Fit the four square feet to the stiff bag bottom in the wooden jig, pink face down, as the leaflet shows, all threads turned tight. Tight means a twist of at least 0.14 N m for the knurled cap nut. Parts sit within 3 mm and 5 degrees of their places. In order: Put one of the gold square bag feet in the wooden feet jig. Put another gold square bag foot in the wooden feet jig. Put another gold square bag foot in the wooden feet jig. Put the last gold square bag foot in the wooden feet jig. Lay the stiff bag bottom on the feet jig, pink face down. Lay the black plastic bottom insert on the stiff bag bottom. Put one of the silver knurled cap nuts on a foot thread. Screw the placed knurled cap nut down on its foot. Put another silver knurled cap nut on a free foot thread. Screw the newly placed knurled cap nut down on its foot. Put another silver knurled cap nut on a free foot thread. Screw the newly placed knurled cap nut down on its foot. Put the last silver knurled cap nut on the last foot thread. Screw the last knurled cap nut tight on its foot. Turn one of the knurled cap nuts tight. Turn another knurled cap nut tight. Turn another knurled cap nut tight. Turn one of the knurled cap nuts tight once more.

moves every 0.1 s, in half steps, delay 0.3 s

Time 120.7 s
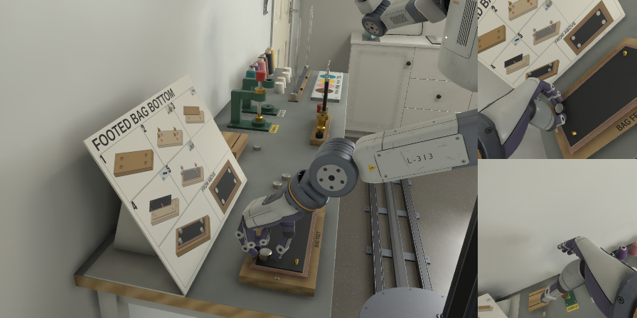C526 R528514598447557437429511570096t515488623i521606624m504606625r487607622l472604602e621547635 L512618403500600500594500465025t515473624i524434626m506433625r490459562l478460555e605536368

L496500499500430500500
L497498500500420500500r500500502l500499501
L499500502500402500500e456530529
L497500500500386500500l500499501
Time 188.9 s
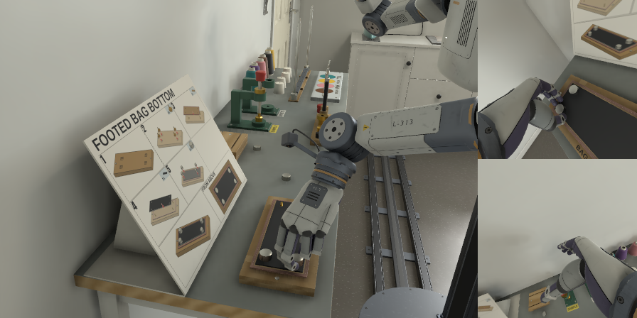C526 R528514598447557438429511570096t515488623i521606624m504606625r487607622l472604602e621547635 L525618400499600500554500584024t515473624i524434625m506434626r490460566l478461560e599539371

L500500503501436498500
hold
hold
L502500501500500500500
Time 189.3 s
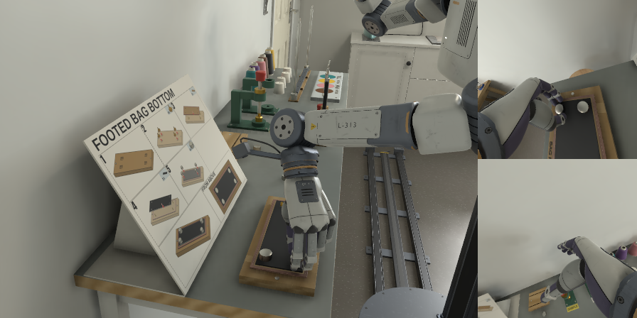C526 R527514598447557438429511570096t515488623i521606624m504606625r487607622l472604602e621547635 L525618400499600500474500597024t515473624i524434625m506434626r490460566l478461560e585546382

hold
L499502502t500498500i500502500m500503500
Lt500496500i500504500m500505500
L500500500500504500500t500496500i500504500
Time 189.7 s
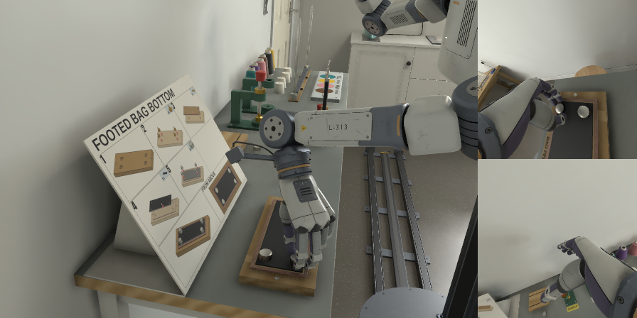C526 R528514598447557438429511570096t515488623i521606624m504606625r487607622l472604602e621547635 L526618400500600500465500594024t515473624i524434625m506434626r490460566l478461560e584547383

L500500500500510500500t500496500i500504500m500501499
L500500500500520500500i499500500m500502499l501499499
L500500500500550500500t501493498i499502499m500505498r500500497l501499498
L500500500500586500500t501490497i499504499m500507498l501500497e542470457
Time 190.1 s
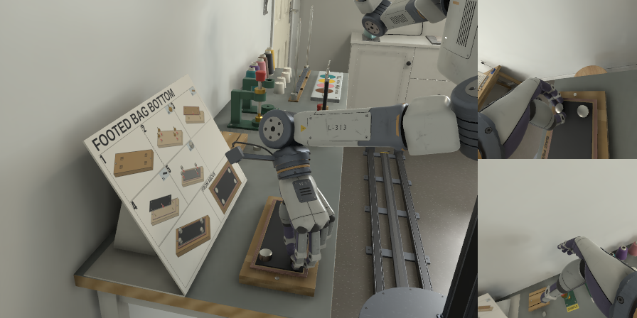C526 R527514598447557437429511570096t515488623i521606624m504606625r487607622l472604602e621547635 L525618400500600500465500594019t515471624i524436625m506436626r490460566l478461560e584547383

L501500498500610500500m500506498r500500497l501500497
L501498498500618500500t500490497i500506499m500507498r500500497
L500500500500620500500t500489497r500500497l501500497
L500500500500618500500t499488496r500500497
